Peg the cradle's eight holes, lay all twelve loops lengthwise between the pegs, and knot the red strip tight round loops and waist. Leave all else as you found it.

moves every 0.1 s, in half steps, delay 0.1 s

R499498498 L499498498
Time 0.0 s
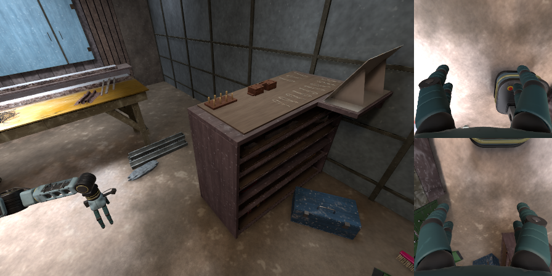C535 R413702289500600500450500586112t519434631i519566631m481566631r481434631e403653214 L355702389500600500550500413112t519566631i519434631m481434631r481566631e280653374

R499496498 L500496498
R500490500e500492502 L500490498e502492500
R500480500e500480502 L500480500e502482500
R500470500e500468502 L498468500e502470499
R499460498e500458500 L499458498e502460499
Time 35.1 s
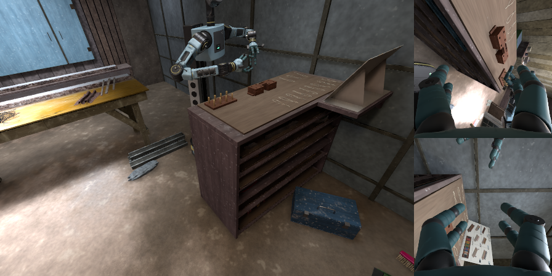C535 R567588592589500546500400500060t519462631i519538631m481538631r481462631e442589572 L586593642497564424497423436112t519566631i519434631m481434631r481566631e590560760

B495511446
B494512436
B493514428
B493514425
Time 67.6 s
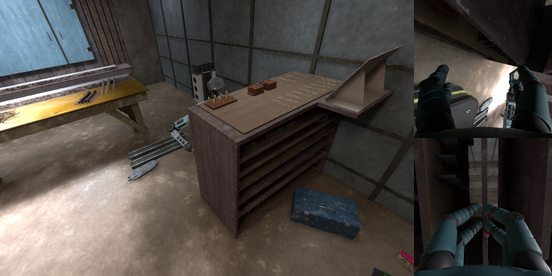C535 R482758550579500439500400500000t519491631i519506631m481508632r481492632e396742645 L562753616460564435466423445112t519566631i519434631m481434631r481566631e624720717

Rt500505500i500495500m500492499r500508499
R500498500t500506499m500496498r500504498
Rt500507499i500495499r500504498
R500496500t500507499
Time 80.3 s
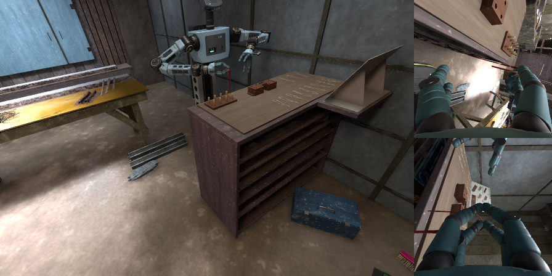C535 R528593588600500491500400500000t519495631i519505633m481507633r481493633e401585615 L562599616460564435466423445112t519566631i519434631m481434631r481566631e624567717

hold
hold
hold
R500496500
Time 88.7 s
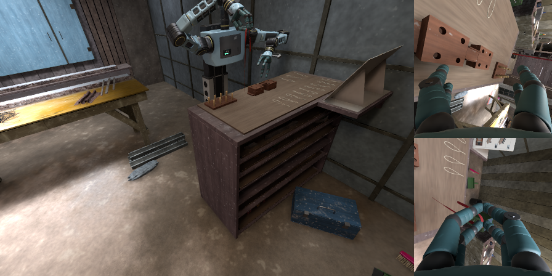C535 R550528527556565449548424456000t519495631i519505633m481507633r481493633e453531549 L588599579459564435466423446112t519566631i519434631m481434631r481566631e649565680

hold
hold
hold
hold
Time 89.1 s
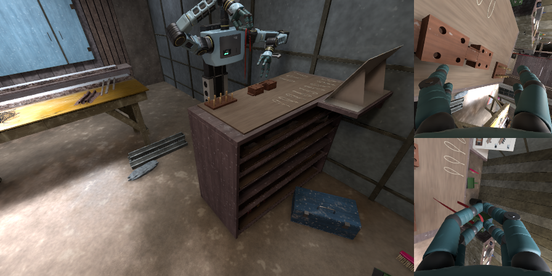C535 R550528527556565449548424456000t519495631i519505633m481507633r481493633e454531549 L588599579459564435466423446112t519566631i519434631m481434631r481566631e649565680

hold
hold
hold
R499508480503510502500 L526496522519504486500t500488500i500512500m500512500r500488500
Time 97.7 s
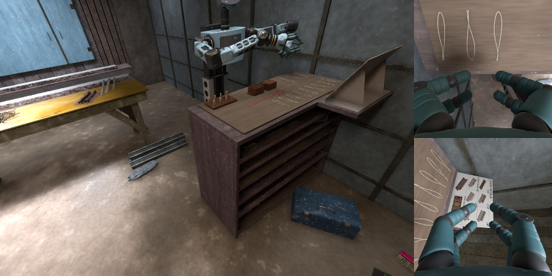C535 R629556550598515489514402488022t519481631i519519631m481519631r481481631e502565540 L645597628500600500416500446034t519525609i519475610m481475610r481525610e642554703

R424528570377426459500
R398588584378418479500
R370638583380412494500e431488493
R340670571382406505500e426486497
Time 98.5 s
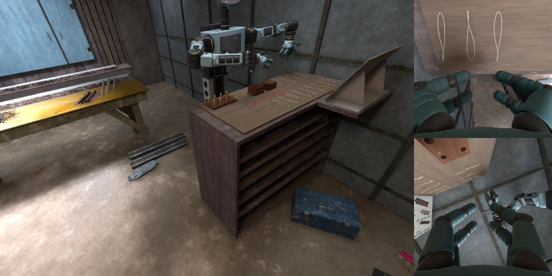C535 R587586572566532568438472574022t519481631i519519631m481519631r481481631e474562537 L645597628500600500416500446034t519525609i519475610m481475610r481525610e642554704

R284550447359374476500e404466527
R306532428373382487500e416472531
R332518418390396501500e427480532
R354504416407412512500
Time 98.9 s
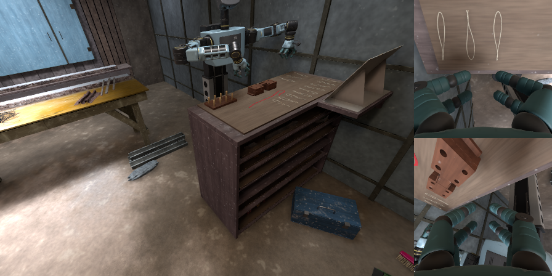C535 R548598565529581551404527510022t519481631i519519631m481519631r481481631e456556542 L645597628500600500416500446034t519525609i519475610m481475610r481525610e642555703

R378494424424430518500
R401488436439446520500
R426486452455462518500
R451488469471476515500
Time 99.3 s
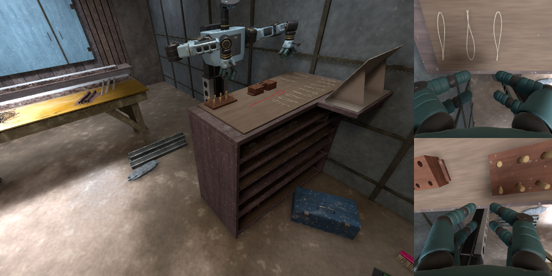C535 R525599551507599513411512456022t519481631i519519631m481519631r481481631e445554548 L645597628500600500416500446034t519525609i519475610m481475610r481525610e642554703

R474492485485488509500
R489496495
hold
hold
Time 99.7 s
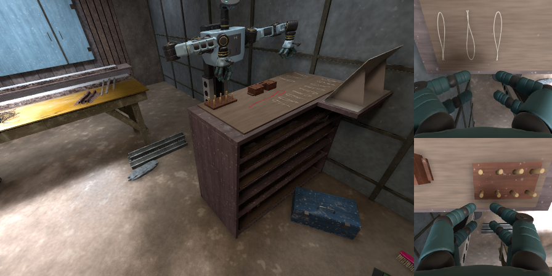C535 R519598546500600500416500446022t519481631i519519631m481519631r481481631e443553549 L645597628500600500416500446034t519525609i519475610m481475610r481525610e642554703

hold
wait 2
R501500503
hold
hold
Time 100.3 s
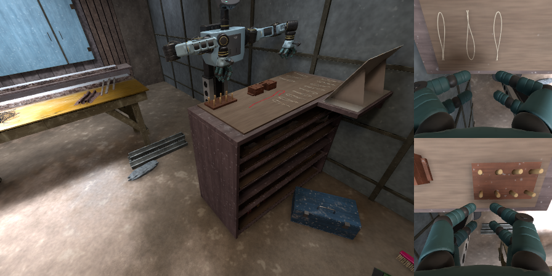C535 R519598546500600500416500446022t519481631i519519631m481519631r481481631e443553549 L645597628500600500416500446034t519525609i519475610m481475610r481525610e642554703

hold
R501524503
R501548506
R502568508
R502568508500498500500
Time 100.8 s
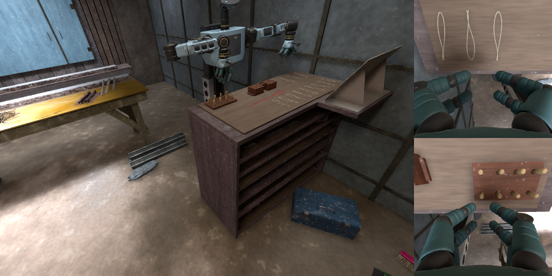C535 R519601547500600500416500446022t519481631i519519631m481519631r481481631e443554549 L645597628500600500416500446034t519525609i519475610m481475610r481525610e642554703

R501548506
R500524504
hold
hold
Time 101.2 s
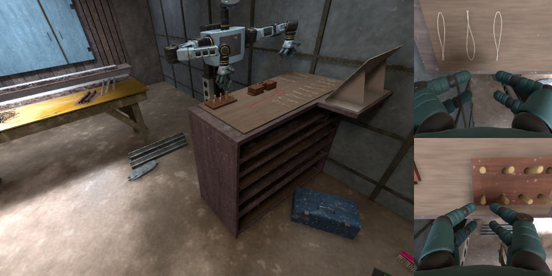C535 R520610548499600500416500445022t519481631i519519631m481519631r481481631e443557549 L645597628500600500416500446034t519525609i519475610m481475610r481525610e642554703

hold
R498512499
R498524499
R498536499
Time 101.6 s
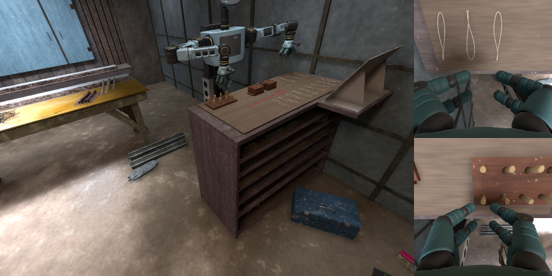C535 R520611548500600500416500445022t519481631i519519631m481519631r481481631e443557549 L645597628500600500416500446034t519525609i519475610m481475610r481525610e642554703

R499536502
R499526502
hold
hold
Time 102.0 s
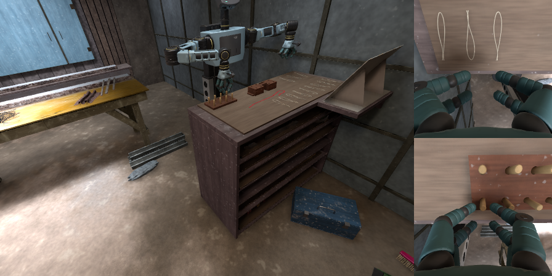C535 R520617547500600500416500445022t519481631i519519631m481519631r481481631e444558549 L645597628500600500416500446034t519525609i519475610m481475610r481525610e642554703

Rt500505500i500495500m500495500r500505500
hold
Rt500505500i500495500m500495500r500505500
Rt500505500i500495500m500495500r500505500
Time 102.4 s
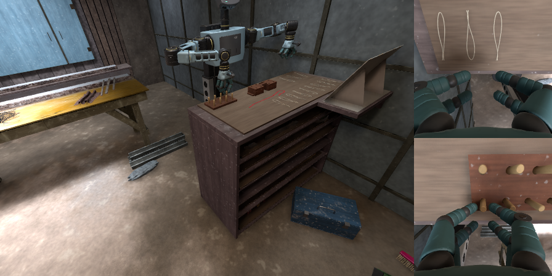C535 R520617547500600500416500445016t519484631i519516631m481516631r481484631e443558549 L645597628500600500416500446034t519525609i519475610m481475610r481525610e642554703

Rt500505500i500495500m500495500r500505500
Rt500506500i500495500m500495500r500505500
Rt500500499i500500499m500495500r500505500
Ri500500499m500495500r500505500
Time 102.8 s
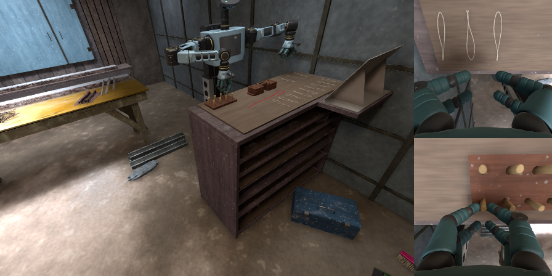C535 R520617547500600500416500445008t519489632i519513632m481511631r481490631e443558549 L645597628500600500416500446034t519525609i519475610m481475610r481525610e642554703

Rt500499499m500495500r500505500
Rt500505499i500494498m500497498r500503498
Rt500509497i500488496m500492495r500509495
Rt500513495i500482493m500486492r500514492
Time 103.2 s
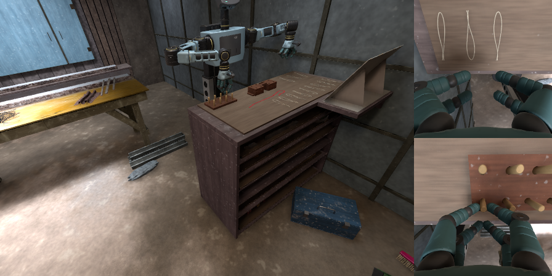C535 R520617547500600500416500445009t519488631i519513631m481507631r481493631e443558549 L645597628500600500416500446034t519525609i519475610m481475610r481525610e642554703

hold
hold
R499494502i500483492
R499472502
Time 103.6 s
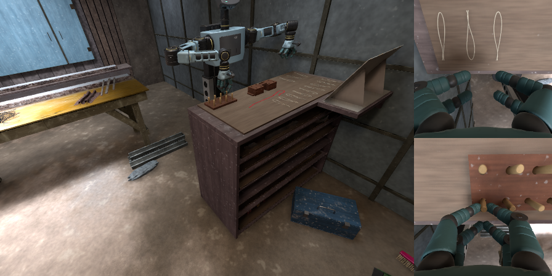C535 R520617547500600500416500445006t519490631i519512631m481506630r481495630e443558549 L645597628500600500416500446034t519525609i519475610m481475610r481525610e642554703

R499448502
R506434502
R519434500
R553444496
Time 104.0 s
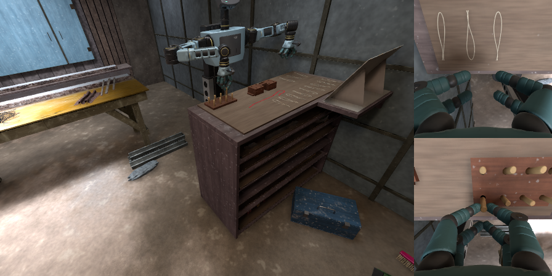C535 R520610547500600500416500445006t519490631i519512631m481506630r481495630e444557549 L645597628500600500416500446034t519525609i519475610m481475610r481525610e642554703

R585456493
R611466490e615482448
R622472491e626480455
R626476496e624482466
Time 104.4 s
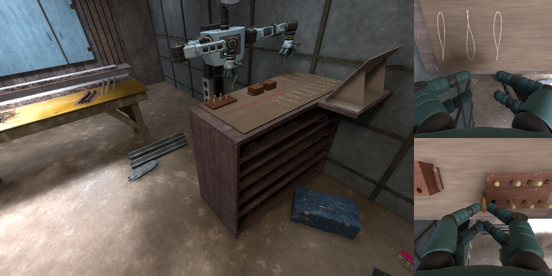C535 R532602546499600500416500445006t519490631i519512631m481506630r481495630e457554542 L645597628500600500416500446034t519525609i519475610m481475610r481525610e642554703

R624480504e624486477
R620486520e624484489
R615492539e620488499
R612498555
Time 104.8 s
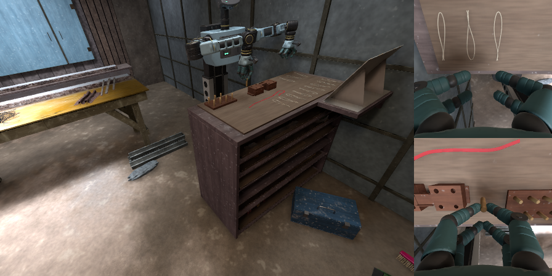C535 R554598546499600501416499445006t519490631i519512631m481506630r481495630e479551537 L645597628500600500416500446034t519525609i519475610m481475610r481525610e642554703

R609502568
R608504572
R607504574
R605504573
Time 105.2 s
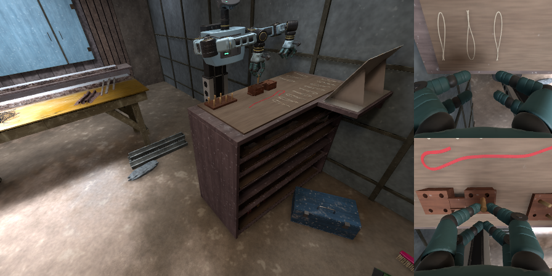C535 R574598557499600500416499445006t519490631i519512631m481506630r481495630e501550539 L645597628500600500416500446034t519525609i519475610m481475610r481525610e642554703

R604506572
R597510567
R588514559
R571522548
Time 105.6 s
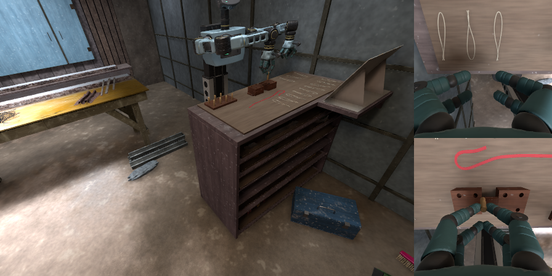C535 R593599569498600500416499445006t519490631i519512631m481506630r481495630e520549548 L645597628500600500416500446034t519525609i519475610m481475610r481525610e642554703

R553526536
R529520521
hold
hold
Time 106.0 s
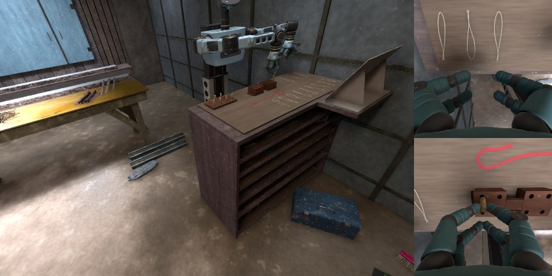C535 R604603576499600500416499445006t519490631i519512631m481506630r481495630e530551556 L645597628500600500416500446034t519525609i519475610m481475610r481525610e642554703

R497500501499500497500
hold
hold
R496506500
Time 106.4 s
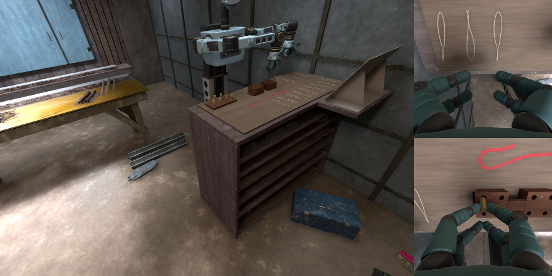C535 R604603576500600500416500445006t519490631i519512631m481506630r481495630e530551556 L645597628500600500416500446034t519525609i519475610m481475610r481525610e642554703

R494510501
R493514500
R494514501
R496516500
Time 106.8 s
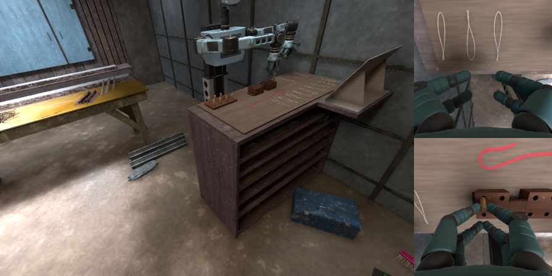C535 R604605576500600500416500445006t519490631i519512631m481506630r481495630e530552556 L645597628500600500416500446034t519525609i519475610m481475610r481525610e642554703

R497514501
hold
R497504501
hold
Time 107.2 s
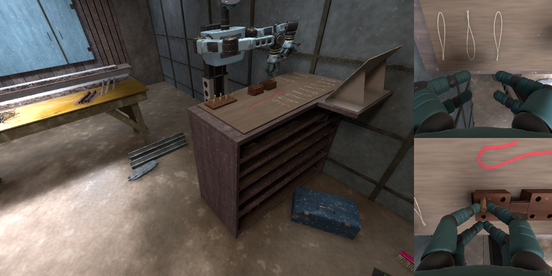C535 R604607576500600500416500445006t519490631i519512631m481506630r481495630e530553555 L645597628500600500416500446034t519525609i519475610m481475610r481525610e642554703

hold
R497504501t500517492i500473485m500477486r500523486
R497508501t500526484i500461472m500466473r500534473
R497510501t500527483i500460470m500464471r500536471
R497510501t500527483i500460469r500535470
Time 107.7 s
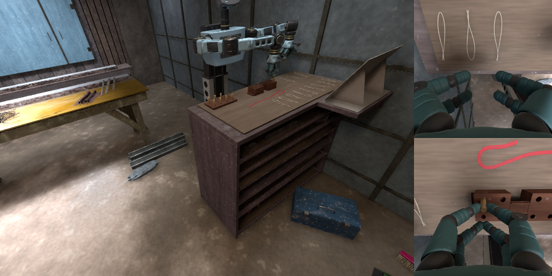C535 R604607576500600500416500445005t519491630i519511631m481505630r481495630e530553555 L645597628500600500416500446034t519525609i519475610m481475610r481525610e642554703

Rm500465471
Rt500526484
hold
hold
R498508499
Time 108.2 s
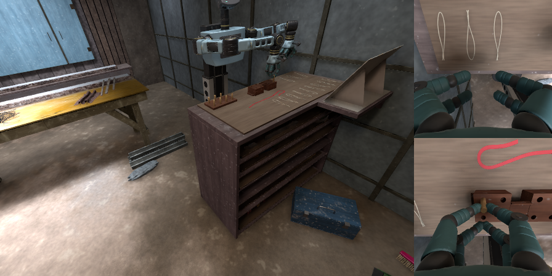C535 R604608576500600500416500445004t519491630i519511631m481505629r481496629e530553555 L645597628500600500416500446034t519525609i519475610m481475610r481525610e642554703

R498510499
R497514501
R497514501
hold
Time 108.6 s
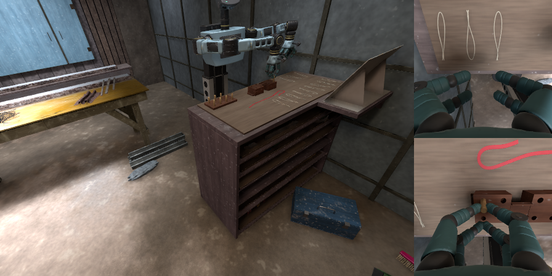C535 R604609576500600500416500445004t519491630i519511631m481505629r481496629e530554555 L645597628500600500416500446034t519525609i519475610m481475610r481525610e642554703

hold
hold
R497512501
R497518501
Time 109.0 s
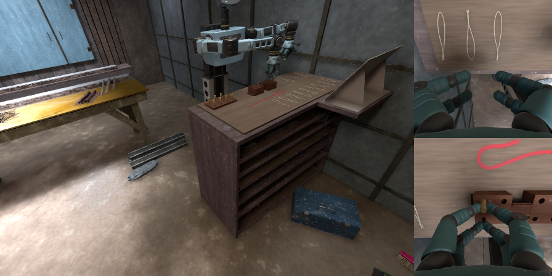C535 R604609576500600499416500445004t519491630i519511631m481505629r481496629e530554555 L645597628500600500416500446034t519525609i519475610m481475610r481525610e642554703

R497518501
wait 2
R497504501t500520489i500467479m500472480r500528480
R497498501t500507497i500488495m500489495r500511495
R497492501t500499500i500501500m500501500r500499500
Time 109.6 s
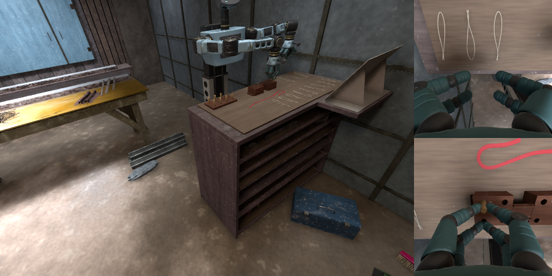C535 R604611576501600499416500445004t519491630i519511631m481505629r481495629e530555555 L645597628500600500416500446034t519525609i519475610m481475610r481525610e642554703

R496486502t500497500i500503500m500503500r500497500
R496470502t500495500i500504500m500505500r500495500
R494456501t500491500i500507499m500510500r500490500
R494452498t500493501i500507500m500510501r500490501
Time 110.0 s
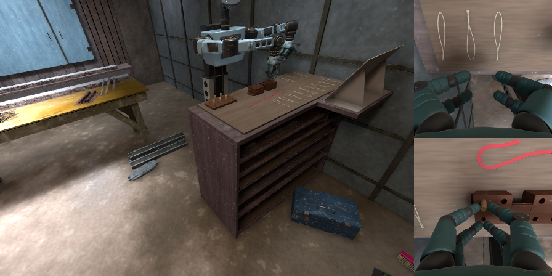C535 R604609576500600500416500445011t519488630i519515631m481508630r481492630e530554555 L645597628500600500416500446034t519525609i519475610m481475610r481525610e642555703

R484456495t500496501i500503500r500492501
R450474482
R411490469i500499500m500502500
R382502458
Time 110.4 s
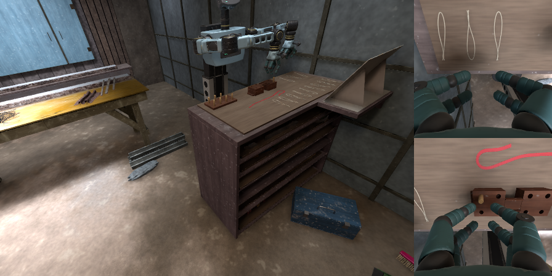C535 R601601575500600500416500445023t519481631i519520631m481517631r481482631e527550553 L645597628500600500416500446034t519525609i519475610m481475610r481525610e642554703

R372506455m500501500r500499500
R371506457
R372506458
R372506458
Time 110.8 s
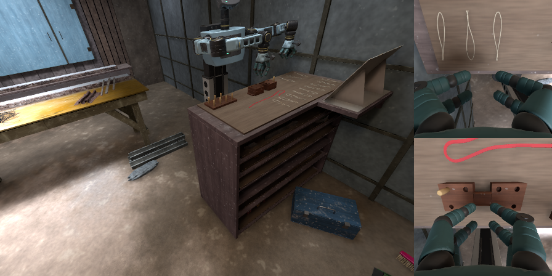C535 R581602568501600500416501445023t519481631i519519631m481519631r481481631e508551542 L645597628500600500416500446034t519525609i519475610m481475610r481525610e642554703

R372508455
R372508455
R372508455
R371508457
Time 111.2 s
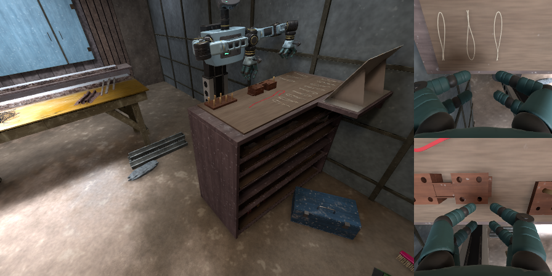C535 R559603560501600500416501445023t519481631i519519631m481519631r481481631e486553537 L645597628500600500416500446034t519525609i519475610m481475610r481525610e642554704

R371508457
R371508457
R372508455
R376510456
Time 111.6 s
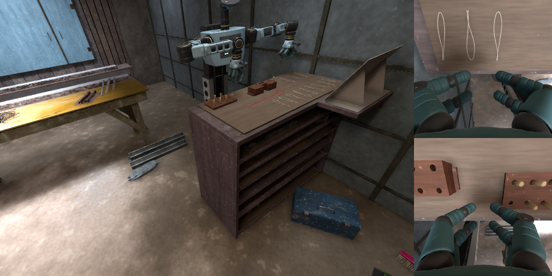C535 R537604552501600500416501445023t519481631i519519631m481519631r481481631e461555540 L645597628500600500416500446034t519525609i519475610m481475610r481525610e642554704

R381514456
R397522457
R413528461
R445524471
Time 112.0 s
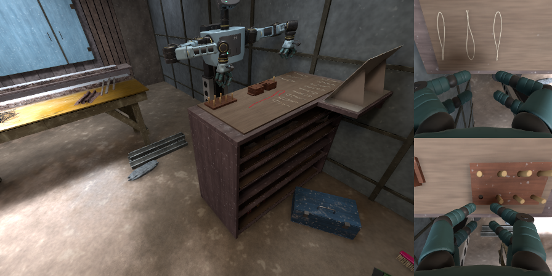C535 R517607545501600500416501445023t519481631i519519631m481519631r481481631e440556551 L645597628500600500416500446034t519525609i519475610m481475610r481525610e642554703

hold
hold
hold
hold
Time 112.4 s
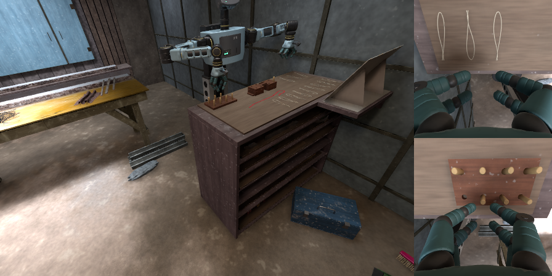C535 R510610541500600500416500445023t519481631i519519631m481519631r481481631e435557556 L645597628500600500416500446034t519525609i519475610m481475610r481525610e642554703

R499512502
R499528502
R499540502
R499542502t500505500i500496500m500496500r500505500
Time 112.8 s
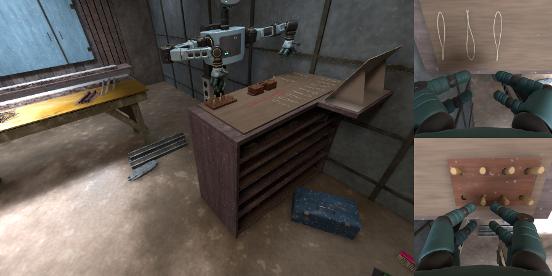C535 R510612541500600500416500445023t519481631i519519631m481519631r481481631e435557556 L645597628500600500416500446034t519525609i519475610m481475610r481525610e642554703

R499528502
R498514503t500505500i500496500m500496500r500505500
Rt500505500i500496500m500496500r500505500
Rt500505500i500496500m500496500r500505500
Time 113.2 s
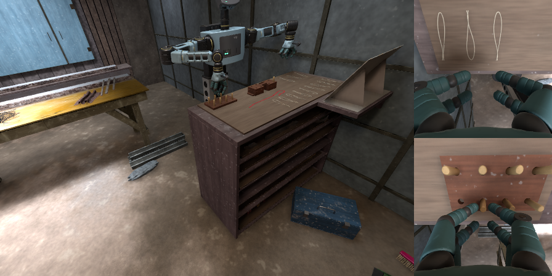C535 R510617541500600500416500445014t519485631i519516631m481515631r481485631e435558556 L645597628500600500416500446034t519525609i519475610m481475610r481525610e642554703

Rt500505500i500496500m500496500r500505500
Rt500501500i500501500m500496500r500505500
Rm500496500r500505500
Rm500496500r500505500
